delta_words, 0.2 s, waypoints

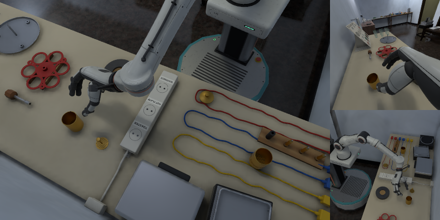R -330 730 382, -58 75 -33, -51 -2 86, 70, tips 21 21 177, 34 112 178, 9 112 178, -14 57 94, -31 56 85. Camera 859, -4 90 42, 100 4 0

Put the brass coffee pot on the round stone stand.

R left 10 down 14 near 5 ccw 2 tipright 2 close 1t500500500i500500500m500501500r499500500l500500500
